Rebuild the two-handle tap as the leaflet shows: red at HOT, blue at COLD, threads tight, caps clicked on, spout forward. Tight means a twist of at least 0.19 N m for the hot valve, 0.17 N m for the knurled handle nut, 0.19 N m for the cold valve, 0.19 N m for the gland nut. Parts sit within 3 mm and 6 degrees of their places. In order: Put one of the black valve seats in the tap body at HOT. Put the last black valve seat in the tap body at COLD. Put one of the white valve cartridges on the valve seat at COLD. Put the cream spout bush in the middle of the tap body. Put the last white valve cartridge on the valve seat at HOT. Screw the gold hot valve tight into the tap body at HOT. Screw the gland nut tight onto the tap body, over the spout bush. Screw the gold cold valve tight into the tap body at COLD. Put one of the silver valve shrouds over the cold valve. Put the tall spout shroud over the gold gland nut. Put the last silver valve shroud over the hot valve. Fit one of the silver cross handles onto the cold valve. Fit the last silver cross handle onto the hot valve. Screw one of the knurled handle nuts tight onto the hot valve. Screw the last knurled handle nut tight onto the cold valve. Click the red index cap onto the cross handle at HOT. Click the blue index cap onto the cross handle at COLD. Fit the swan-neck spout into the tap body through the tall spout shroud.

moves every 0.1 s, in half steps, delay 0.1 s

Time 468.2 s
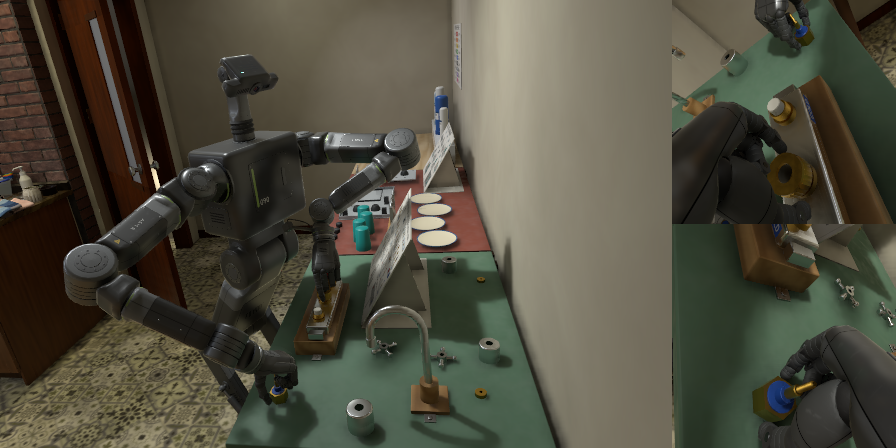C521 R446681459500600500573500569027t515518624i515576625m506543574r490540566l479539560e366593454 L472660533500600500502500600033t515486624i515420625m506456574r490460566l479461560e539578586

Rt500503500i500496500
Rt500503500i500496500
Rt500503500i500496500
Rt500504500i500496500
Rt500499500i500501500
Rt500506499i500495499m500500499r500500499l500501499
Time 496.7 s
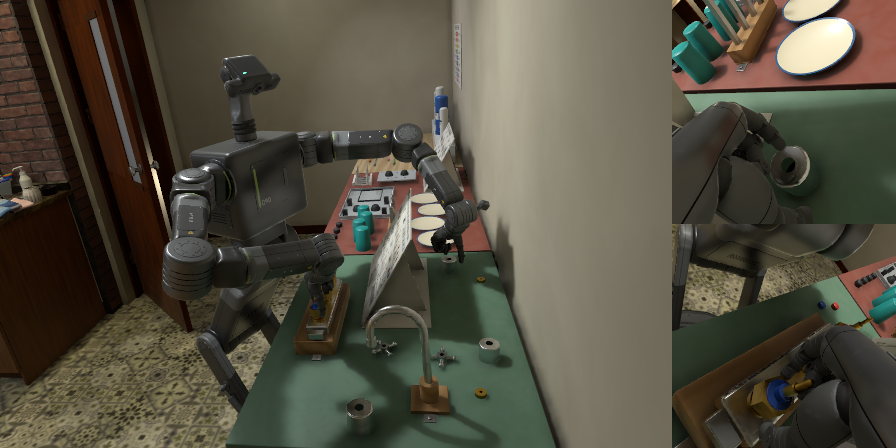C521 R470658511501600501461500592028t514516624i515577625m507541574r490540564l479539559e419593449 L575670589518598509545500411040t515491624i515415625m506456574r490460566l479461560e546581616

R493502499497390500500m499503505e593492537
R495502496498390499500m500502504e588482541
R498500496498392499500
R497500497498392499500t501504500i500496500m501499495e567482539
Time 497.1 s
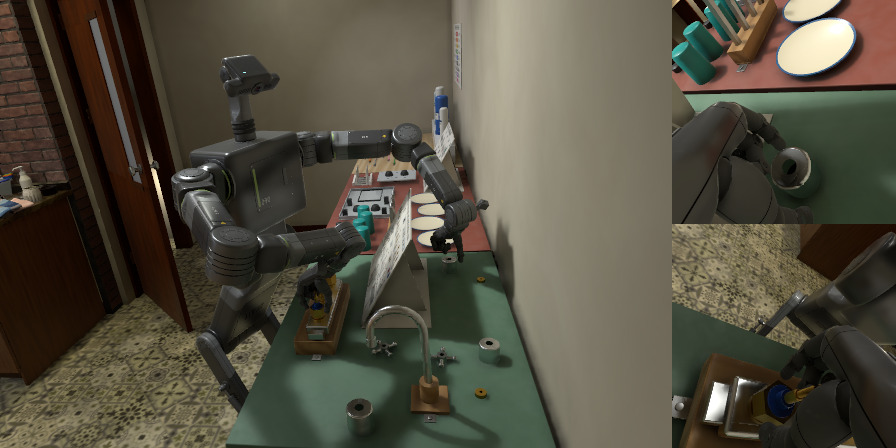C521 R468659511500600501404500528030t514516624i515578625m506545582r490540566l479539560e442590459 L575670589518598509545500411040t515491624i515415625m506456574r490460566l479461560e546581616

R496500499500394500500m500498493e564466539
R496498499500412500500t501500500i500496500m500498493e552460534
R497496500500454500500t500499500i500496500
R497498500i500496500
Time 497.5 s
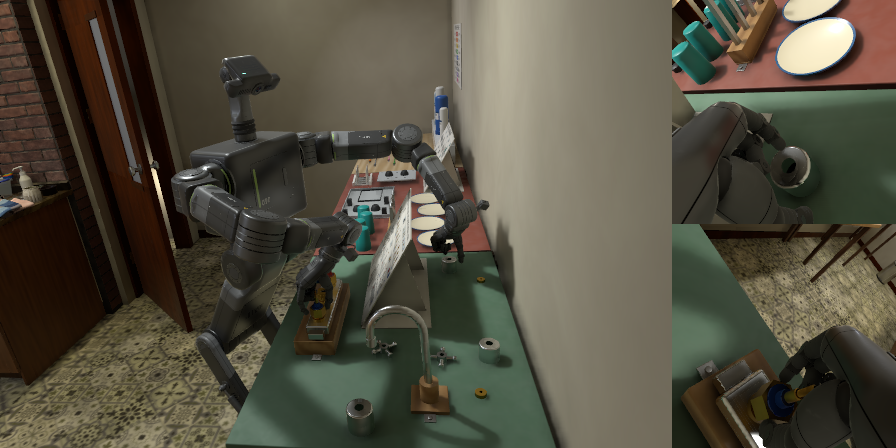C521 R468659511500600500408500461025t515518624i516573625m506544575r490540566l479539560e452584465 L575670589518598509545500411040t515491624i515415625m506456574r490460566l479461560e546581616

Ri500496500
Ri500496500
Ri500496500
Ri499496500
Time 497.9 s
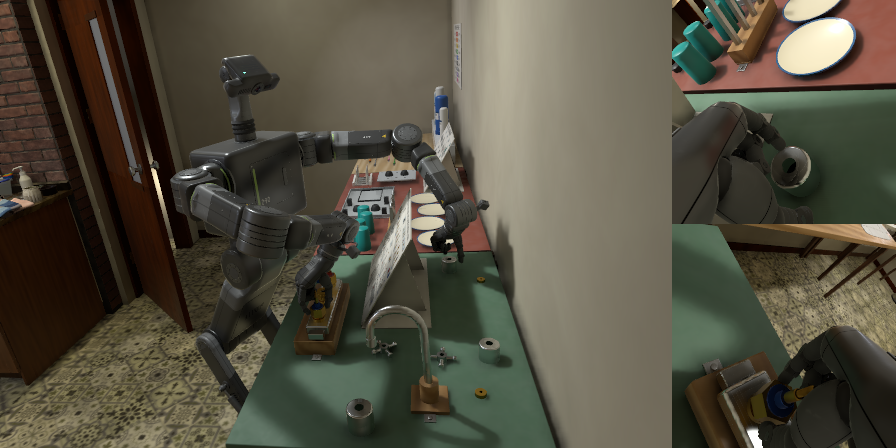C521 R468659511500600500409500460024t515517624i516569625m506543574r490540566l479539560e452584465 L575670589518598509545500411040t515491624i515415625m506456574r490460566l479461560e546581616

Ri499496500
Rt500505500i500496499l500500499
R498498499500530500500t501513498i502490497m500500497r500500497l501500498
R500500500500574500500t501519497i503483495l501500497
R500500500500602500500t502519496i503482494m500500497r500500497e452514467
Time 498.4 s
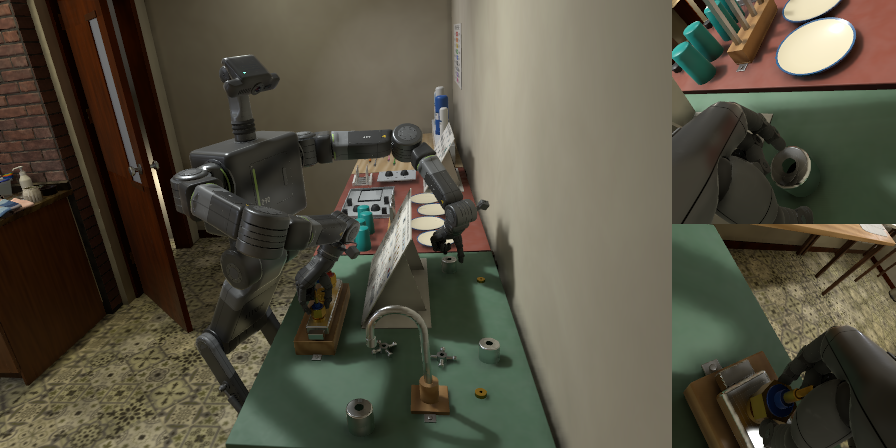C521 R468659511500600500406500466020t515520624i515567625m506543574r490540565l479539559e451585464 L575670589518598509545500411040t515491624i515415625m506456574r490460566l479461560e546581616

R498498499500606500500t502519496i502480494m500500497r500500497l501500497
R498498499500608500500t503519496m500500497r500500497
R498498496500610500500m500500497r500500497l501500498e420506456
R498500496501610498500m500500497r500500497l500500498
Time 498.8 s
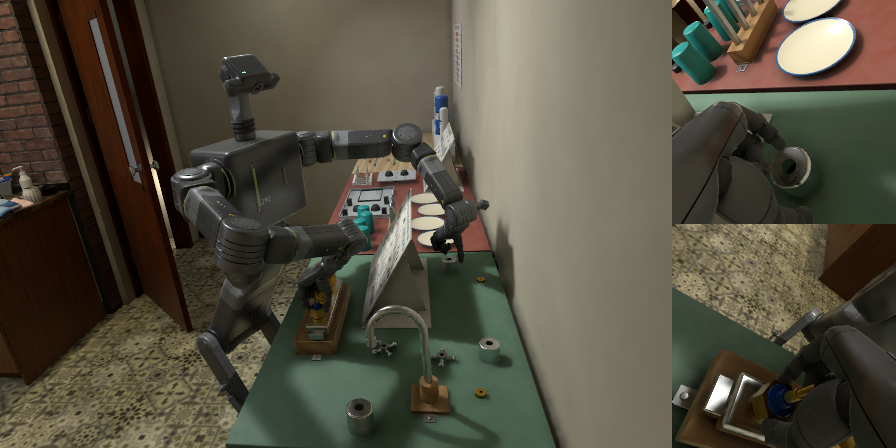C521 R468659511500600500412500548019t514521624i515566625m506544570r490540561l479539555e435588454 L575670589518598509545500411040t515491624i515415625m506456574r490460566l479461560e546581616

R498500496501610498500
R497498495501610498500m500500497r500501497l500501498e398500467
R495500493501610498500
R495500493501610498500m500500497e397488478
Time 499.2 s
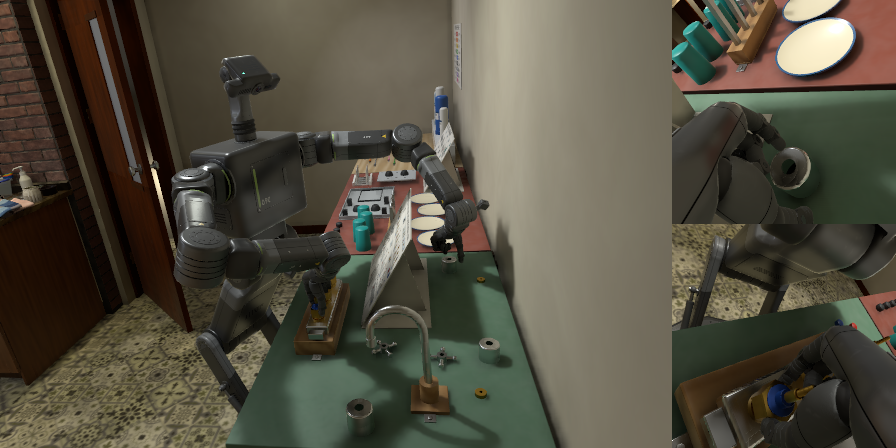C521 R469659512500600499463501593019t515521624i515566625m506545568r490540558l479539553e421588449 L575670589518598509545500411040t515491624i515415625m506456574r490460566l479461560e546581616

R492500494501608498500m500500497r499501499l500501499e406482486
R492500494500600500500e419486491
R491500495500588500500
R491500498501580498500t503515496m500500498r500501499l500501499e435518501
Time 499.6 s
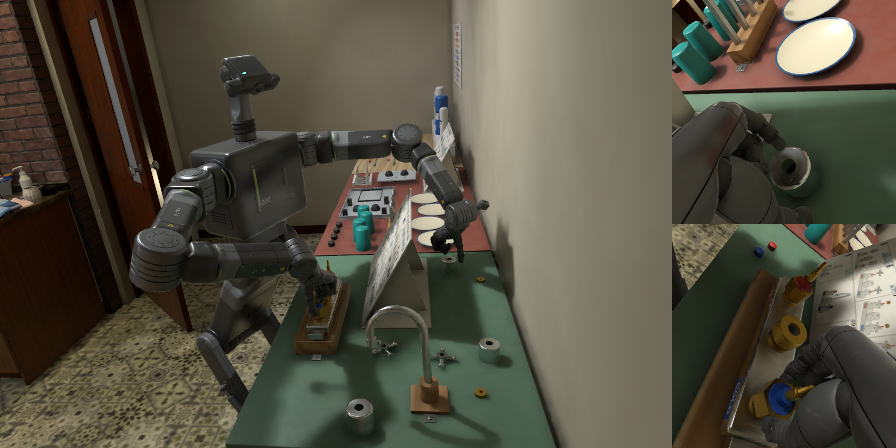C521 R469659511499600499545501589018t514524624i514568626m506545564r490541557l479541552e400586446 L575670589518598509545500411040t515491624i515415625m506456574r490460566l479461560e546581616

R491500498501578498500e434546508
R490500500500578500500e441568516
R491500498498572499500t502510498i502485496e455564518
R491498498498544499500t500502500i500496500m500500501e474540513
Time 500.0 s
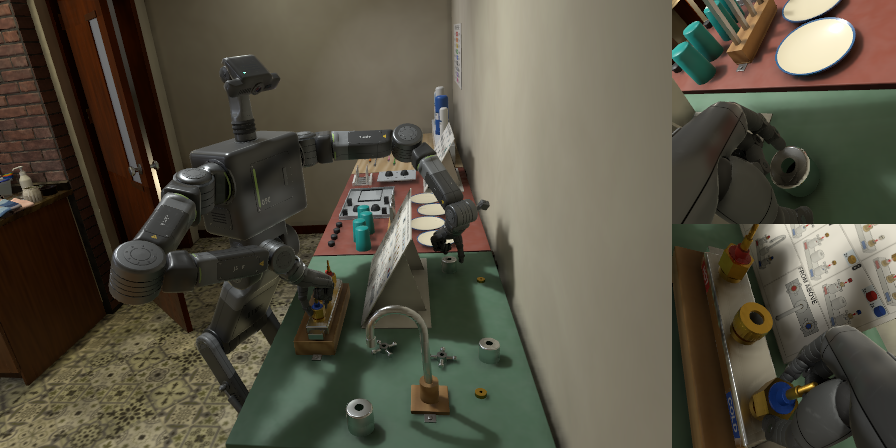C521 R469659511500600500582500558018t514524624i514569626m506545563r490542556l478542551e391594448 L575670589518598509545500411040t515491624i515415625m506456574r490460566l479461560e546581616

Rt500499500i501500500
Rt499498500i500500499
R496500499499490502500t500497500i500500499
R496500502499458502500t500496500i500500499e515474491
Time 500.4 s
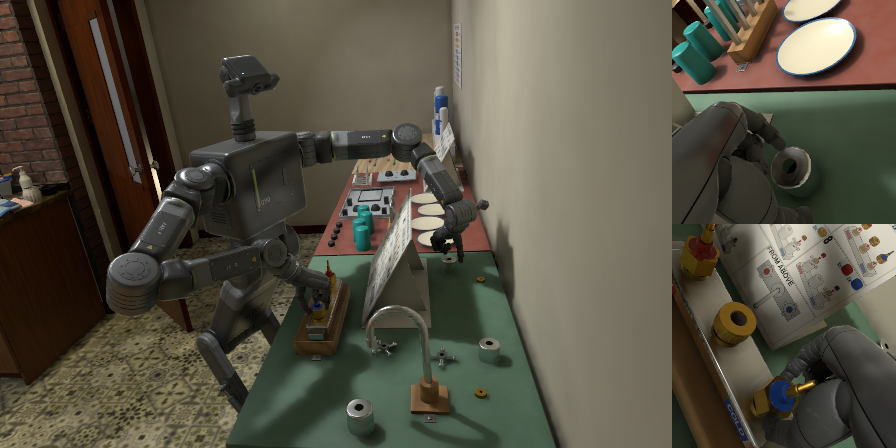C521 R468659510500600500591500541020t514523624i514573626m506545564r490542556l478542551e387599449 L575670589518598509545500411040t515491624i515415625m506456574r490460566l479461560e546581616

R496500502500430500500t500493500i500505500m500500502r500499502l500499502e535446485
R497500503500422500500t500495500i501505500m500498507r500499504l501497503e548446485
R497500503500422500500m500499507r500497505l501498505
R496500505500420500500i501500500m500497509r500499506l500499503
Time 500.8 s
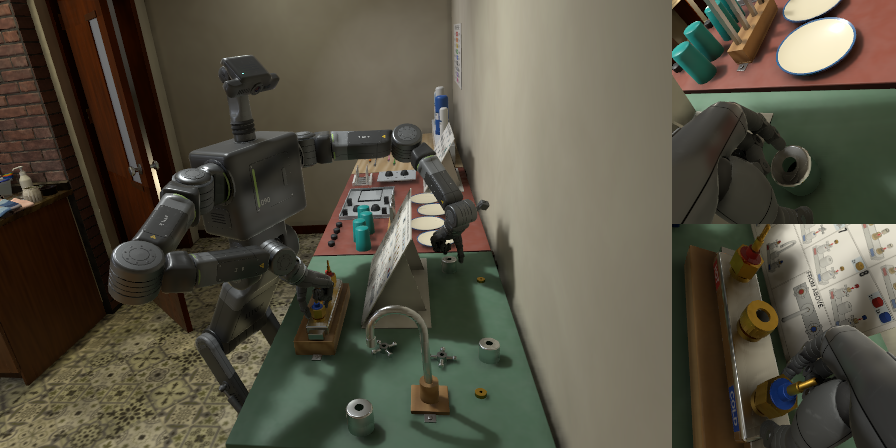C521 R468659510500600500568500574028t514517624i514577626m506544565r490541558l478540553e393590447 L575670589518598509545500411040t515491624i515415625m506456574r490460566l479461560e546581616

R495502506500410500500m500498509l500500502
R494502508500400500500i500498500m500500509r500501503l500500502
R492504507499392502500m500502508r500500502e595512513
R491506508499390502500m500503507r500500502l501500502e603506519
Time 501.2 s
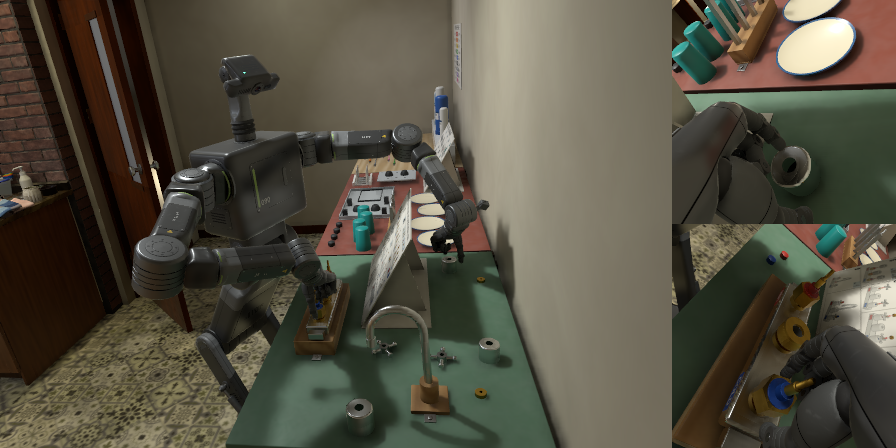C521 R469659510501600500502500600027t514516624i515577626m506540572r490540564l478539557e411590447 L575670589518598509545500411040t515491624i515415625m506456574r490460566l479461560e546581616

R489504507499390502500m500504507e605502526
R489502504497390500500m500505507l500500502e600502532
R490502500497390500500m500504504e595498536
R494502498497390500500m500503502l500500501
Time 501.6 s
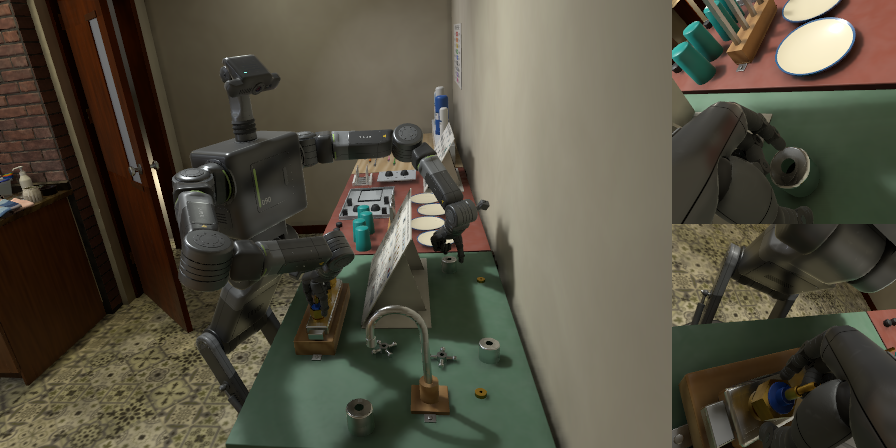C521 R469659511500600500430500571029t514516624i515577626m506545579r490540566l479539559e432590453 L575670589518598509545500411040t515491624i515415625m506456574r490460566l479461560e546581616

R495500496500392500500m500502501
R497500497500394500500t501501501i500498500m500499497e568490540
R497500500498392499500t501505501i500494500m500498495
R497498500498394499500m500497495e563466543
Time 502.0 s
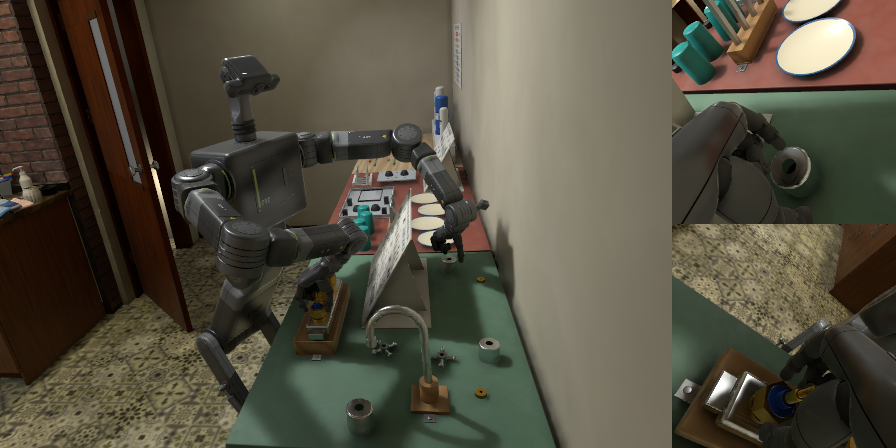C521 R468659511500600501401500511030t514517624i515576626m506546580r490540566l478539559e443589459 L575670589518598509545500411040t515491624i515415625m506456574r490460566l479461560e546581616

R497498500500428500500t500500499i500494500e543464530
R498496499500470500500i500494500
Rt500497500i500494500
Rt499500500i500498499
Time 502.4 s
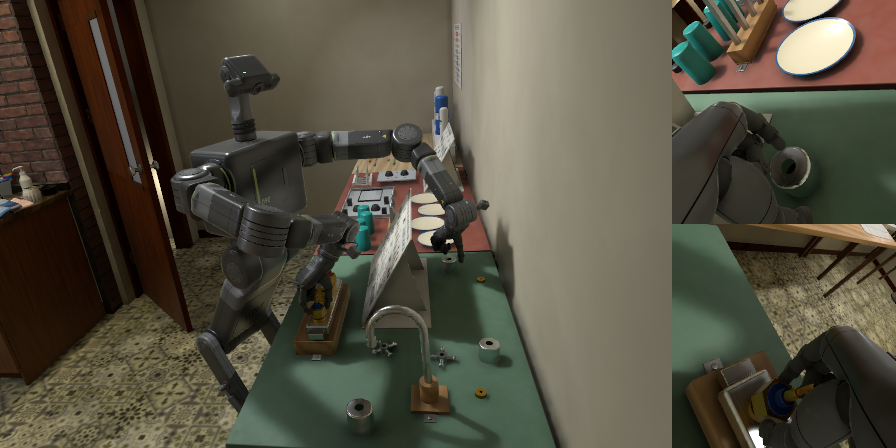C521 R468659511500600500409500459023t515518624i515569626m506543575r490540566l479539559e452584465 L575670589518598509545500411040t515491624i515415625m506456574r490460566l479461560e546581616

Rt500506500i500495499m500500499
Rt501513498i502489497m500500497r500500497l500500498
Rt502519496i503482494l501500497
R497500500500504500500t502519496i503480494m500500497r500500497
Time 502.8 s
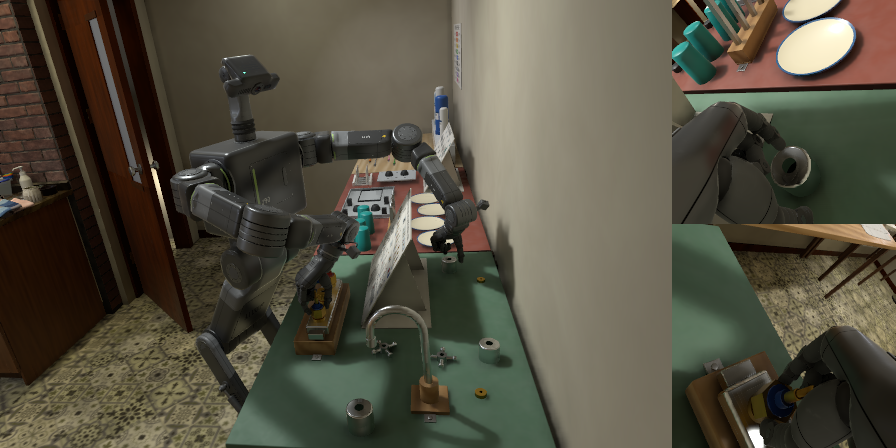C521 R468659511500600500409500459019t515521624i516567625m506544573r490540564l478539558e452584465 L575670589518598509545500411040t515491624i515415625m506456574r490460566l479461560e546581616

R497500500500536500500t501519496i502479494m500500497r500500497l501501497
R498498499500578500500m500500497r500500497e466506472
R498500499500602500500i503480493m500500497r500500497l500500498
R498500499500606500500t502520495m500500497r500500497l500500498
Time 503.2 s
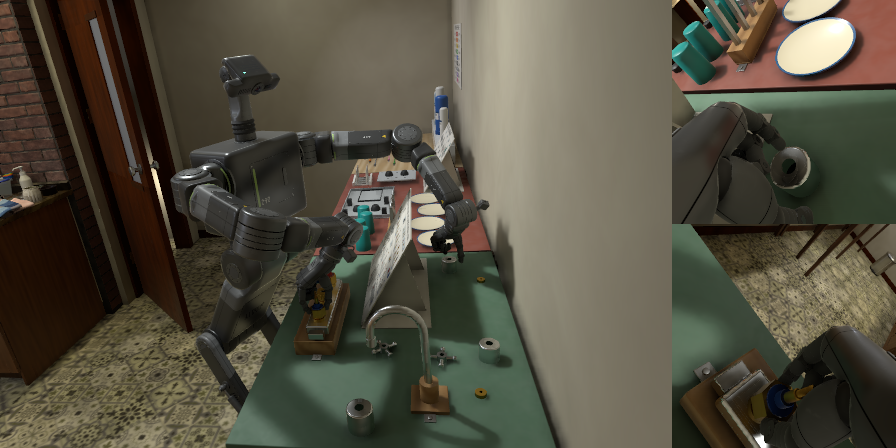C521 R468659511500600500401500485019t515521624i515566625m506544570r490540561l479540555e449585462 L575670589518598509545500411040t515491624i515415625m506456574r490460566l479461560e546581616

R500500497501608498500e427510456
R500500497501608498500m500500497r500501498l500501498
R499500494500610500500
R498500493501608498500e405502462
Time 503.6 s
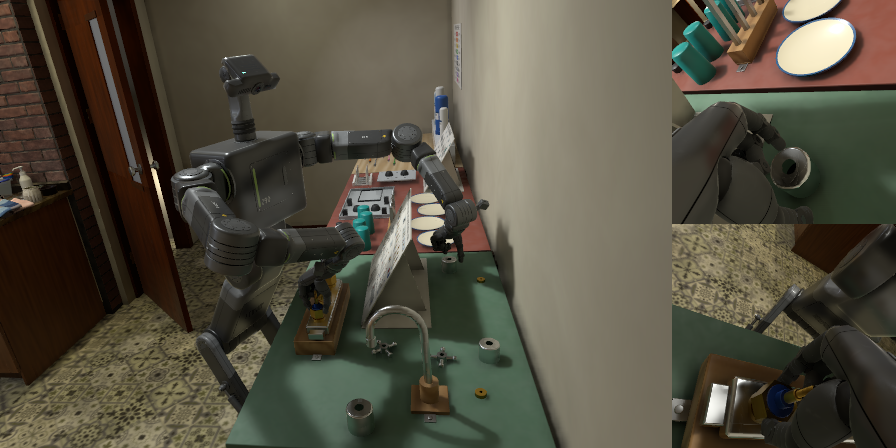C521 R468659512500600499425501566019t514521624i516566625m506545567r490540558l479540552e430588452 L575670589518598509545500411040t515491624i515415625m506456574r490460566l479461560e546581616

R495500493501610498500m500500497r500501499l500501499
R495500493501608498500
R495500493501608498500e397490478
R495500493501608498500t505518496m500500498r499501499e406484486
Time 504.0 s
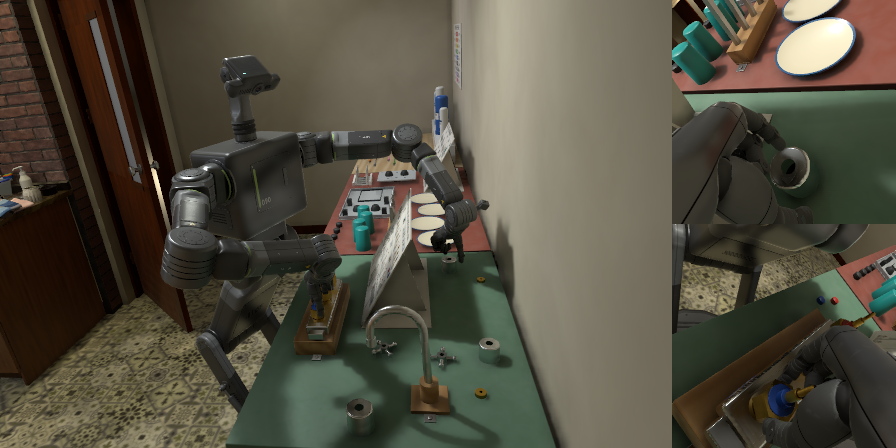C521 R469660511500600499494501600019t513522624i516567625m506545565r490541557l478542551e410587447 L575670589518598509545500411040t515491624i515415625m506456574r490460566l479461560e546581616

R492500494501600498500e421484493
R491500495500588500500e436494497
R491500498500578500500e443520503
R490500500500578500500t504515496r500501499e437550508
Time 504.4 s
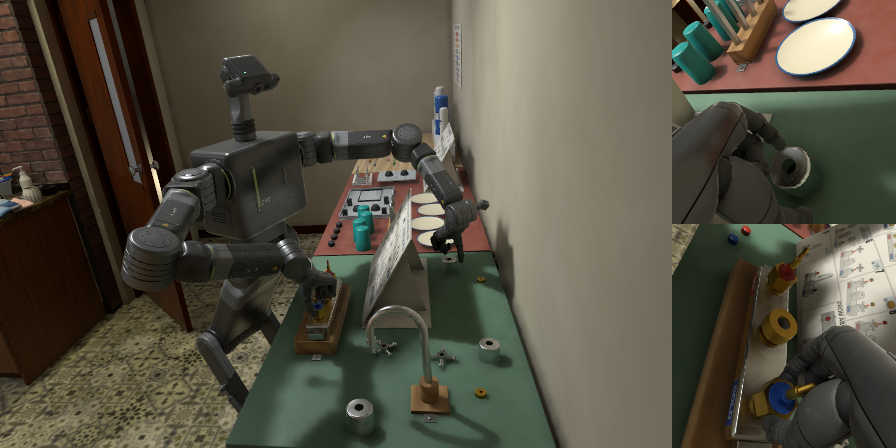C521 R469660511499600500558501581018t515524624i516569626m506545563r490542556l478542551e397586446 L575670589518598509545500411040t515491624i515415625m506456574r490460566l479461560e546581616

R490500500500580500500e439570515
R490498500498568499500t502509498i501486496e455566518
R491498498498540499500t500501500i500497500r500499500e474540513
Rt500499500i501500500e491514505
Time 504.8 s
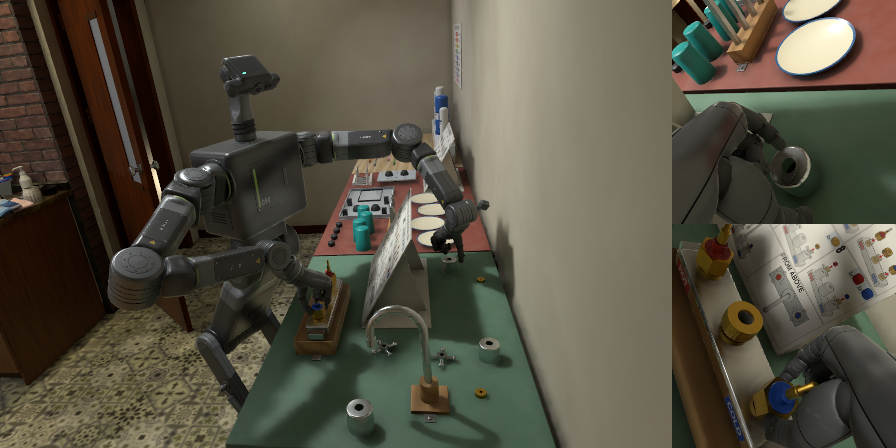C521 R469660511500600500589500546018t515524624i515569626m506545563r490543556l478542551e389597449 L575670589518598509545500411040t515491624i515415625m506456574r490460566l479461560e546581616

Rt500498500i501500500
R494500501500486500500t500497500i501500499
R495500503499454502500t500496500i500500499e519468489
R497500503500428500500t500494500i500504499m500499503r500499502l500499502e541444484
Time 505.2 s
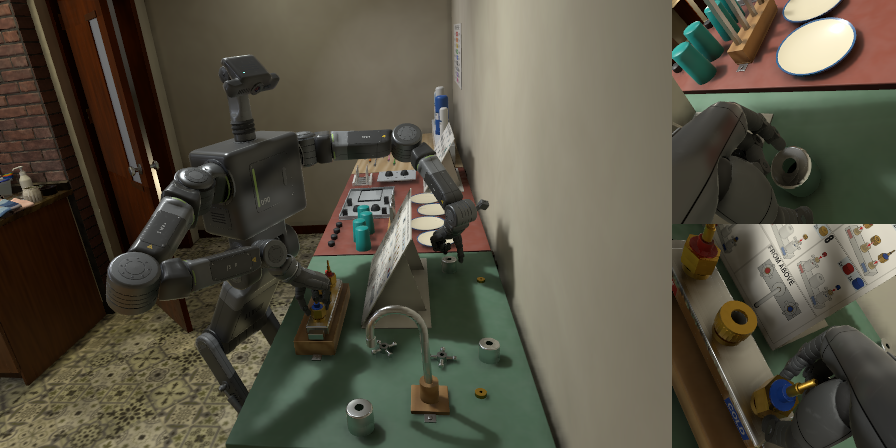C521 R468660510500600500588500547022t515522624i515574626m506545563r490542556l478542551e389596448 L575670589518598509545500411040t515491624i515415625m506456574r490460566l479461560e546581616

R497500503500420500500i500504500m500499504r500499506l501498503e551442485
R496500502498422499500m500499510r500499505l501498505
R496500505498420499500i500501500m500499509
R496502505500410500500i500499500m500500508r500500502
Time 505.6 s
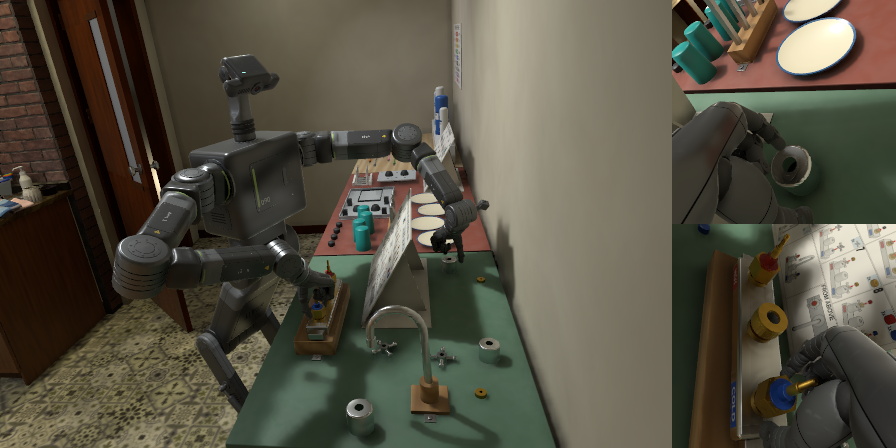C521 R468659510500600500556500583028t515517624i515578625m506544565r490541561l479540555e396588446 L575670589518598509545500411040t515491624i515415625m506456574r490460566l479461560e546581616

R495504506500398503500m500499510r500500502l500500502
R492504507500392503500m500501509r500500502
R491504508499390502500m500502510r500500502l500500502e600510519
R489506507499388502500m500504509r500500502e605502526
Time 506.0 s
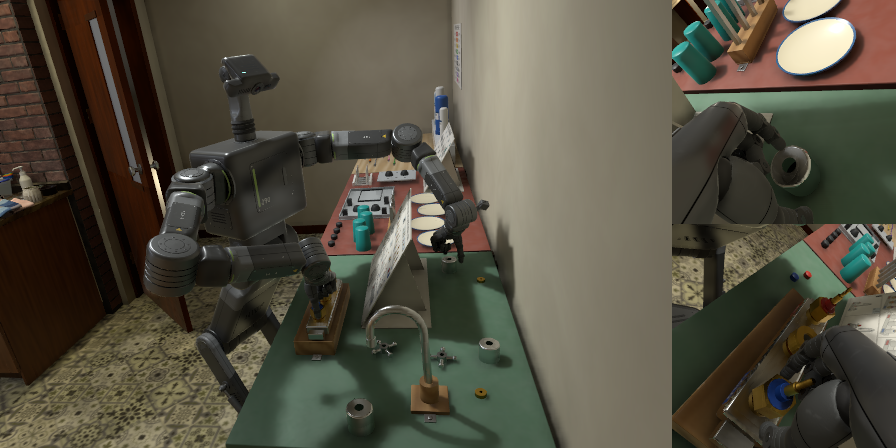C521 R470659510501600501480499598027t515517624i515577625m506541573r490540564l478539558e417590448 L575670589518598509545500411040t515491624i515415625m506456574r490460566l479461560e546581616

R488504506497390500500m500504508r500500502l500500502e600500532
R492500501498390499500m500503506e593498537
R493502497498390499500m499502505
R495502496498392499500m500500502e578496543
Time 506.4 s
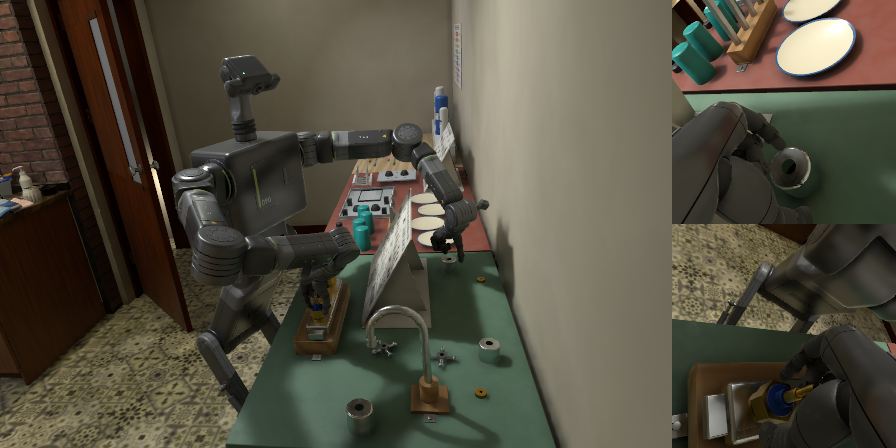C521 R468659511500600501416500555029t515517624i515577625m506545582r490540566l478539560e436589455 L575670589518598509545500411040t515491624i515415625m506456574r490460566l479461560e546581616

R498500496497392500500t501501501i500498500m500499495
R498500499497392500500t500504501i499495500m500498493e566488543
R498500499500396500500t500500501m500498493e557474538
R497498500500432500500i500495500m500499496
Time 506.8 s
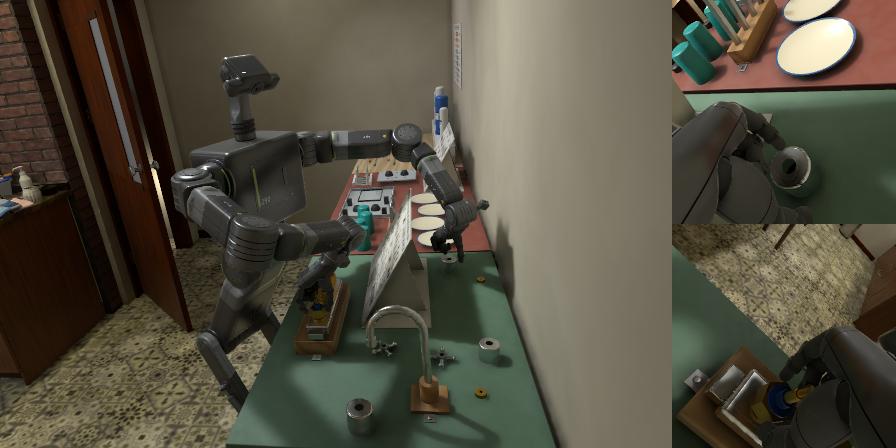C521 R468660511500600500402500479026t515518625i515573625m506544577r490540566l478539560e450586464 L575670589518598509545500411040t515491624i515415625m506456574r490460566l479461560e546581616

R497496500500474500500t500498500i500495500
Ri500495500
Ri500495500
Ri500494500
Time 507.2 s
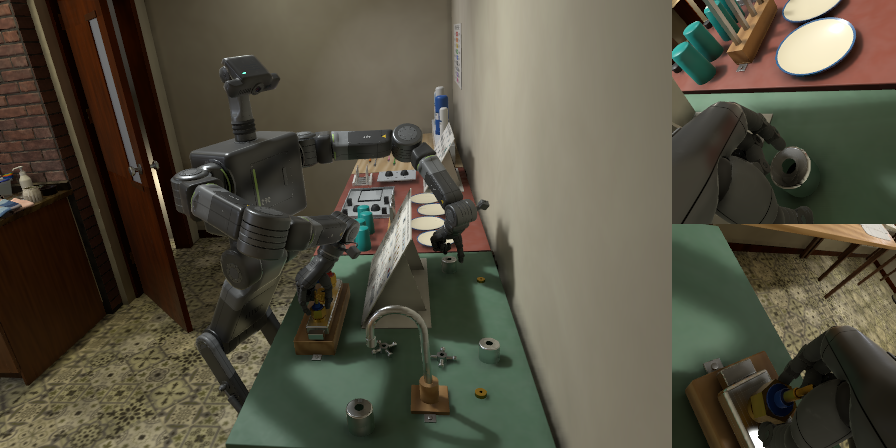C521 R468660511500600500409500459024t515517625i515569626m506544575r490540566l478539560e452585465 L575670589518598509545500411040t515491624i515415625m506456574r490460566l479461560e546581616

Rt500505499i500497499
Rt501511498i501491497m500500498r500500498l501500498
Rt501518497i502485495m500500497r500500497l501500497
R498500499500506500500t502520496i503480494m500500497
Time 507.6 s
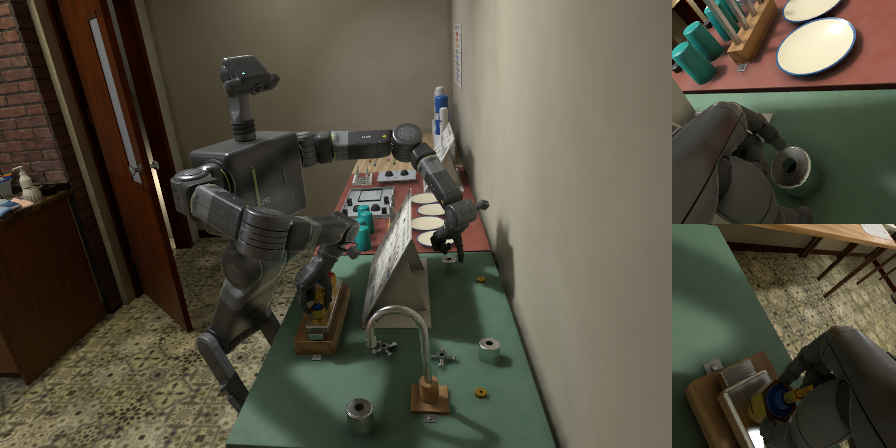C521 R468660511500600500408500460019t515521624i515566625m506544573r490540564l479539558e452585465 L575670589518598509545500411040t515491624i515415625m506456574r490460566l479461560e546581616

R498500499500544500500i503481494m500500497r500500497l501500497e484502487
R497498500500584500500t502519496i503480494m500500497r500500497
R498498499500604500500m500500497l501501498
R498500499500608500500m500500497r500500497l500500498e436512458
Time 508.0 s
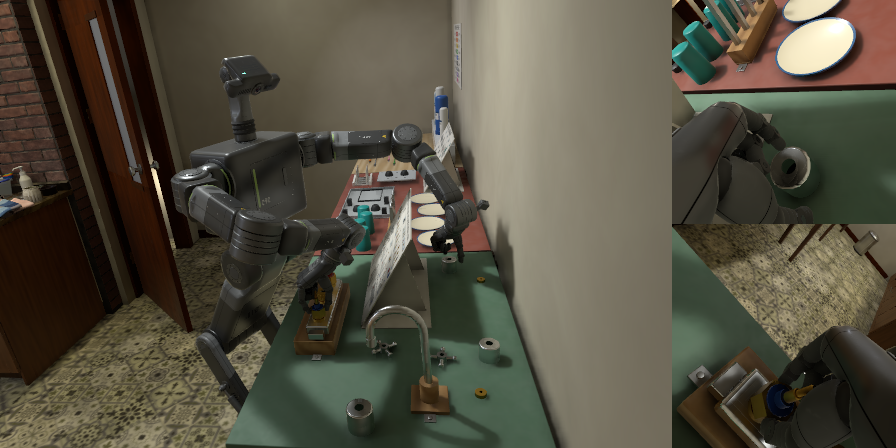C521 R468660511500600500400500498019t515521624i515566625m506544570r490540561l479539555e448586462 L575670589518598509545500411040t515491624i515415625m506456574r490460566l479461560e546581616

R500500497500610500500
R498500496501610498500t502520495m500500497r500501497l500500498e416508458
R498500496501610498500
R498500493500608500500e402500462
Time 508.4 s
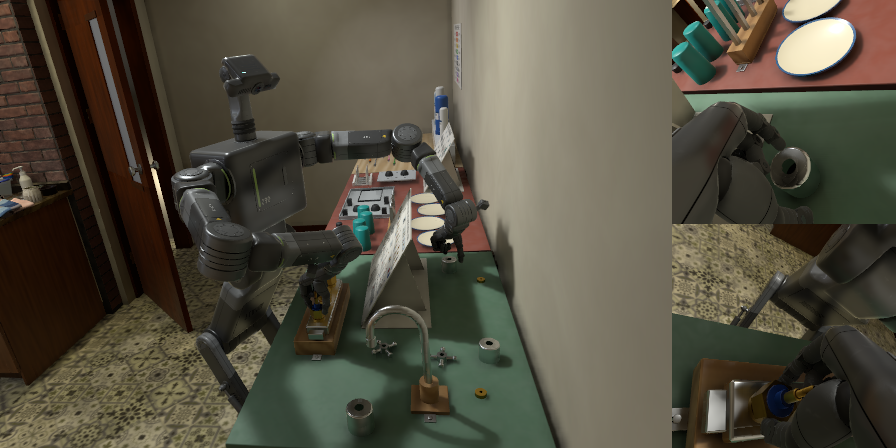C521 R469660512500600499435501576019t514521624i515566625m506545567r490541558l479540553e429588452 L575670589518598509545500411040t515491624i515415625m506456574r490460566l479461560e546581616

R496500492500608500500m500500497r499501499l500501499
R495500493501610498500e398492474
R495500493501610498500e398488479
R492500494501608498500t504518496m500500498r500501499l500501499e405488487
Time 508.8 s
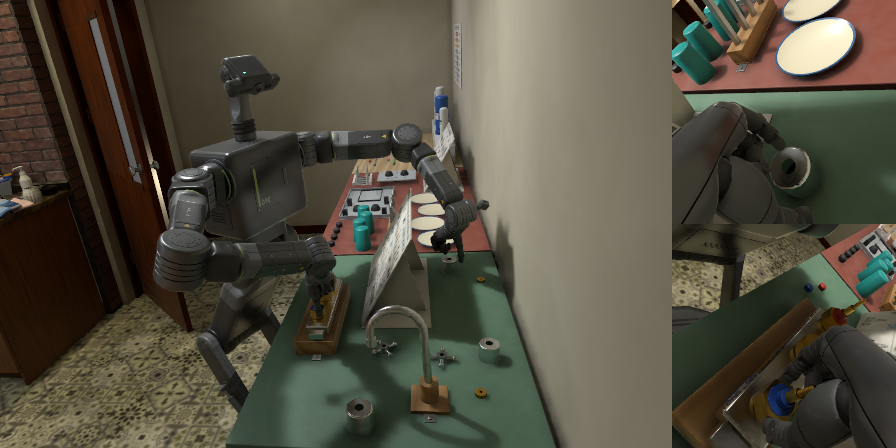C521 R469660511500600499507501600019t513523624i515567626m506546565r490542557l478541552e410587447 L575670589518598509545500411040t515491624i515415625m506456574r490460566l479461560e546581616

R492500494501598498500
R491500495500584500500
R491500498500578500500e439528505
R490500500500578500500e437554511
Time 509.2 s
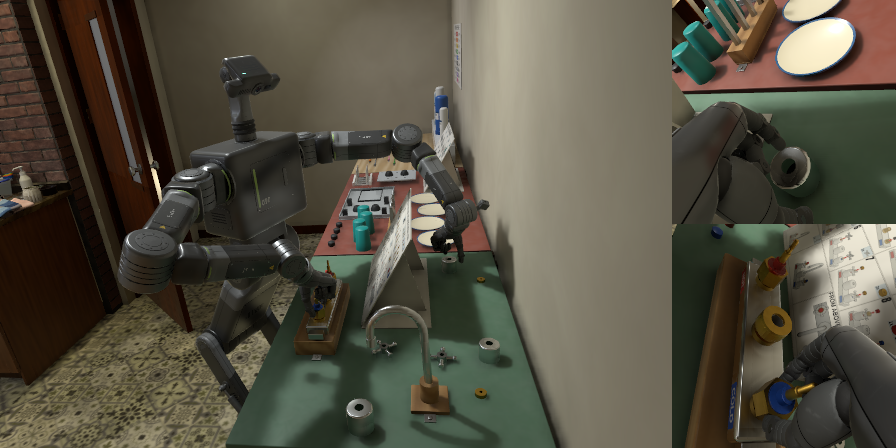C521 R469660511500600500560500580018t514524624i515568626m506546564r490542556l478542551e399586446 L575670589518598509545500411040t515491624i515415625m506456574r490460566l479461560e546581616

R490500500500580500500e442570517
R491500498498564499500t502508498i502488497e461560517
R491498498498534499500t500499500i500499500e478532511
Ri500501500
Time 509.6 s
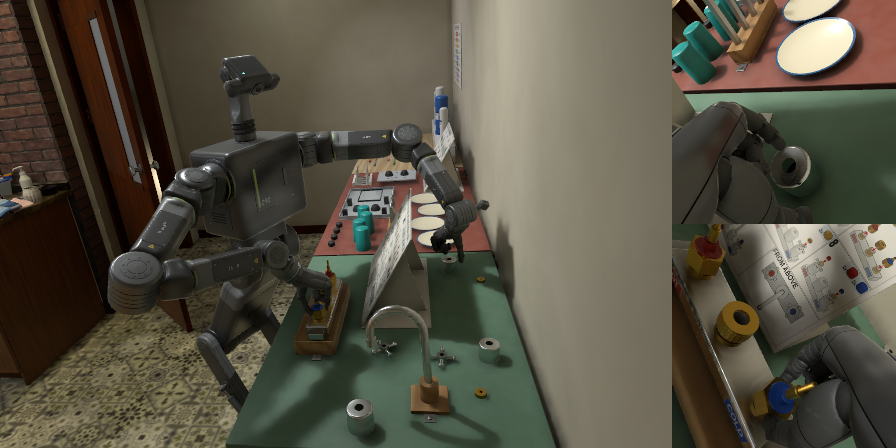C521 R469660510501600500591499541019t514524624i514571626m506546563r490542556l478542551e388599449 L575670589518598509545500411040t515491624i515415625m506456574r490460566l479461560e546581616

Rt500497500
R494502501499480502500t500497500i500500499
R496502502499448502500t500496500i500500499e521462486
R496500502500426500500t500494500i501506499m500498504r500500503l500499501e544440484
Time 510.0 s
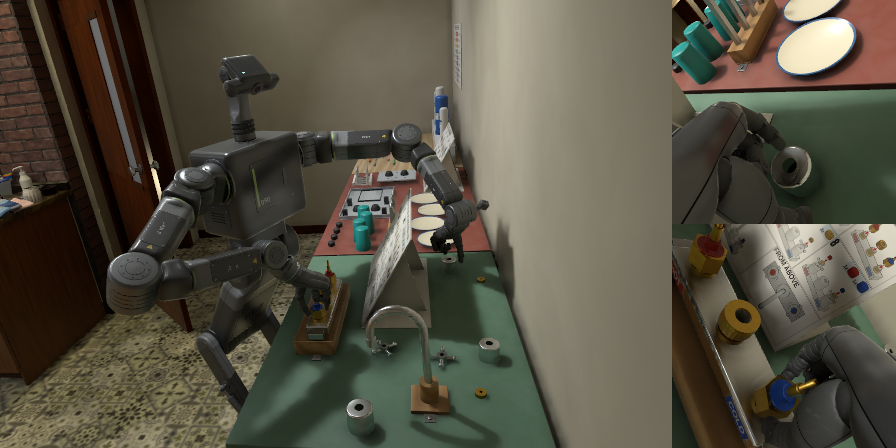C521 R468660510500600500587500550023t514521624i514574626m506546563r490542556l478542551e388598449 L575670589518598509545500411040t515491624i515415625m506456574r490460566l479461560e546581616

R496498502500420500500t500496501m500499505r500499504l501498505
R496500502500420500500i501504500m500499510r500497504l500499504
R496502505500418500500t501500500i500499500r500499505l500499503
R496502505499408502500t501500500m500500507r500499505l500500502
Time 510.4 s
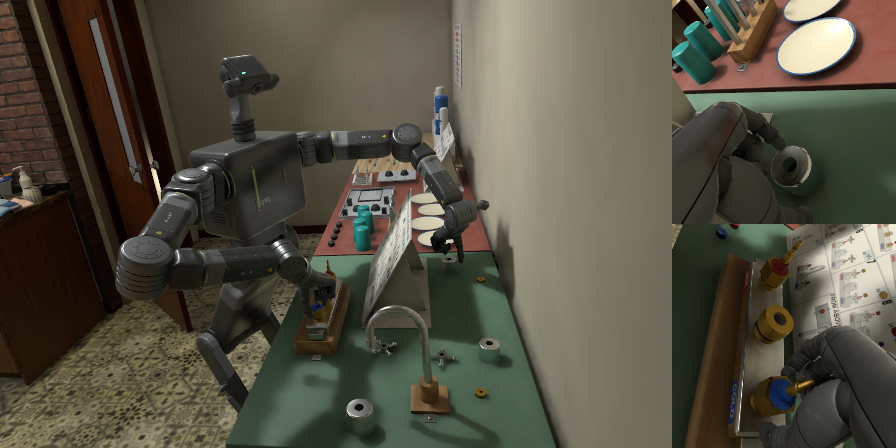C521 R469659510501600500540500592029t514517625i515578625m506543568r490540561l478540555e399589446 L575670589518598509545500411040t515491624i515415625m506456574r490460566l479461560e546581616

R495504506499398502500m500501508
R494504508500392503500m500501509l501500502e597512514
R491504508500390503500m500502510r500500502e602506521
R488504506499388502500m500503510r500500501l500500502e604502528
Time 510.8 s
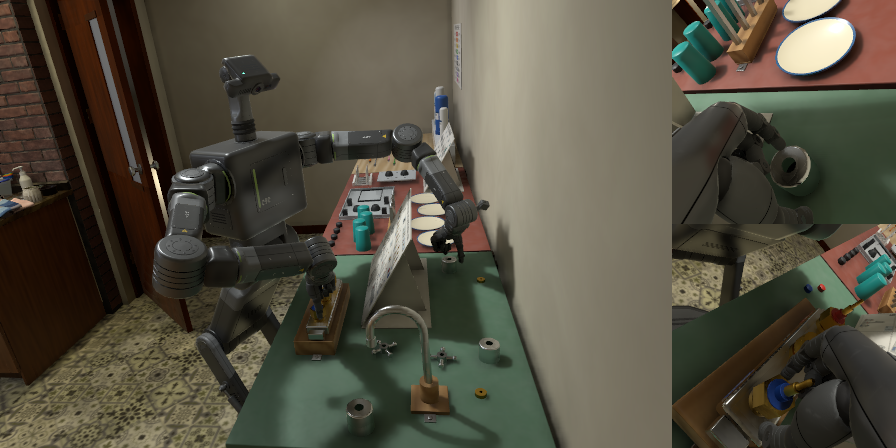C521 R470659510501600500476500597028t515517624i515577625m506542573r490540565l478540557e413591448 L575670589518598509545500411040t515491624i515415625m506456574r490460566l479461560e546581616

R490504502497392500500l500500502e597500532
R493502499497392500500m499502505e589500536
R494502498498392499500m499500503
R495500496500390500500m500499502e577494542
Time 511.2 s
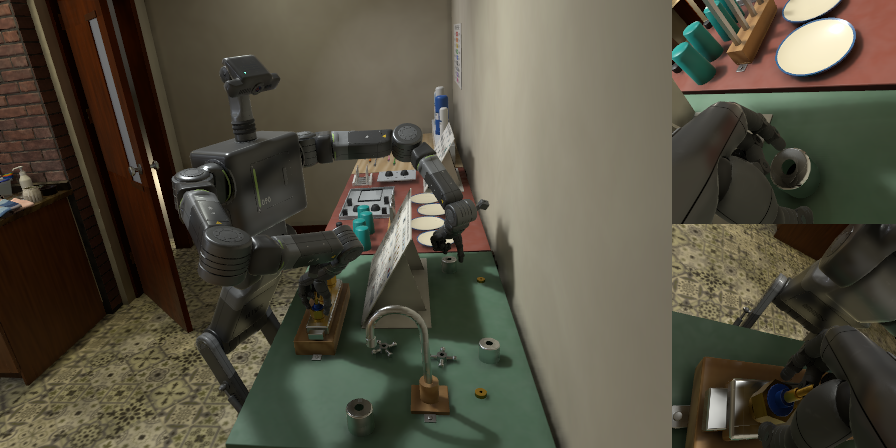C521 R468660511501600500409500542029t515517624i515577625m506545582r490540566l478540559e437591456 L575670589518598509545500411040t515491624i515415625m506456574r490460566l479461560e546580616

R497500497500392500500t500503500i500497500m500499495
R497500497498392499500t500505500i500495500m501499493e563482540
R498500499500404500500t500501500e558460539
R497498500500442500500t500499500i500496500
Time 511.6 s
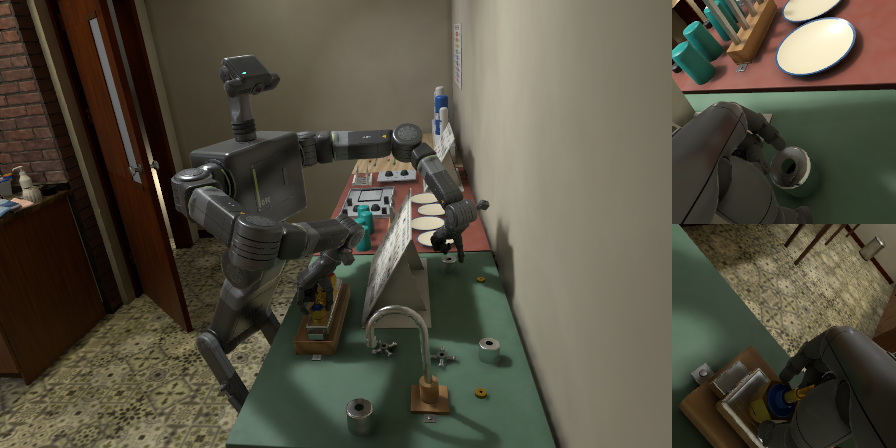C521 R468660511500600500405500468024t515519625i515573625m506544576r490540566l478540559e450586464 L575670589518598509545500411040t515491624i515415625m506456574r490460566l479461560e546581616

R497496500500480500500i500496500m500500498
Rt500499500i500496500
Ri500496500
Ri500496500
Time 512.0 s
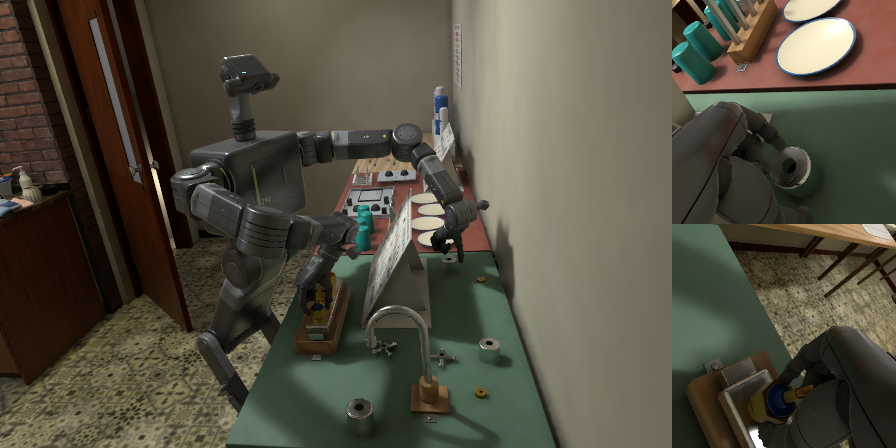C521 R468660511500600500409500460024t515517625i515568625m506544574r490540566l478540560e452584465 L575670589518598509545500411040t515491624i515415625m506456574r490460566l479461560e546581616

Ri500495500
Rt500505499i500497499
Rt501512498i501491497m500500498r500500498l501500498
R498500499500512500500t501519496i502483494m500500497r500500497
R498500499500552500500t502527493i504474491m500500497r500500497l501500497e481502485
R498498499500590500500t503527492i505474490m500500497r500500497
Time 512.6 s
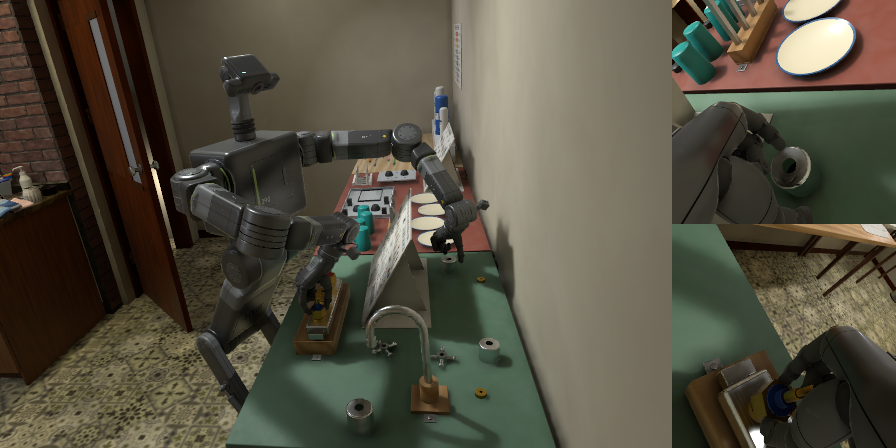C521 R468660511500600500407500462019t515521624i515566625m507544573r490540564l479540558e452585465 L575670589518598509545500411040t515491624i515415625m506456574r490460566l479461560e546581616

R498498499500606500500t503528492i505474490m500500497r500500497l500500498
R500500497500610500500m500500497r500500497l500500498e433512456
R498500496500610500500t508527492i498474489m500500497r500500497l500501498
R498498496498612499500t510527492m500500497r500501497l501501498
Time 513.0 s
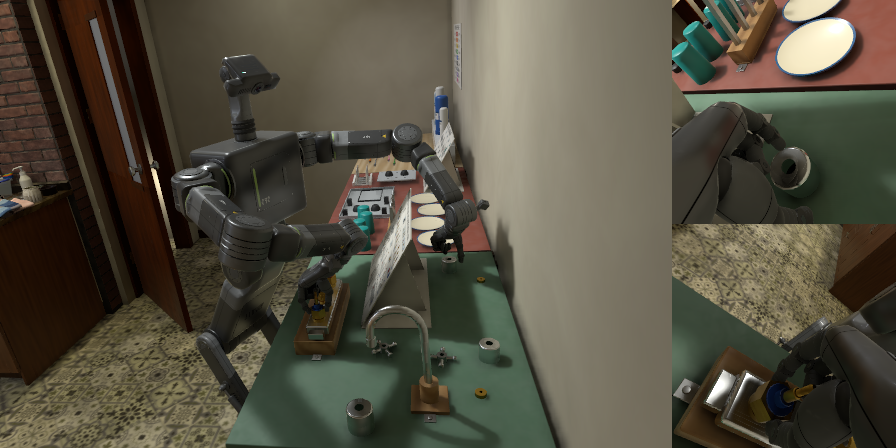C521 R468660512500600500408500540017t510523623i522565625m506545569r490540560l479540555e438587456 L575670589518598509545500411040t515491624i515415625m506456574r490460566l479461560e546581616

R497498495501610498500t511527492m500500497l500501498e405504459
R497500495501610498500t506528492i504475491m500500497r500501498l500501498
R495500493501610498500e399492469
R495500493501610498500i505473490m500500497r500501499l500501498
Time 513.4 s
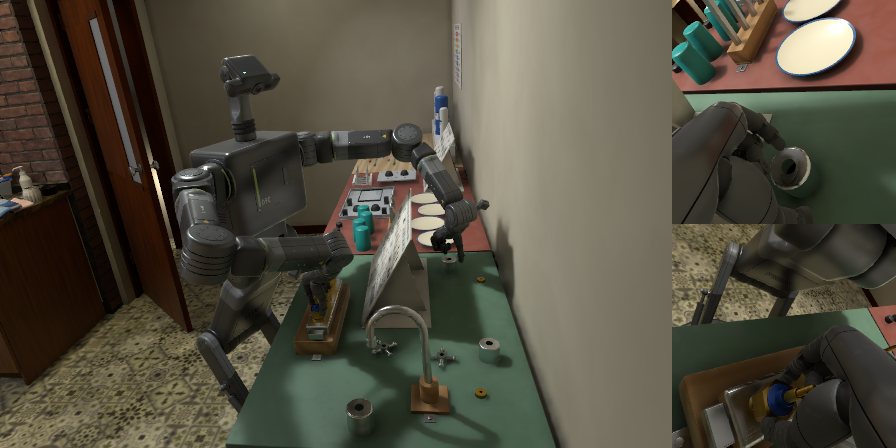C521 R469660511500600499465501594018t515522624i515566625m506545565r490541558l478541552e418587448 L575670589518598509545500411040t515491624i515415625m506456574r490460566l479461560e546581616

R492500494501608498500
R491500495501594498500t503518496i503480494m500500499
R491498498502558501500t501505499i499494498m500500501l500500501
R491498498t501498500i499500500r500499500
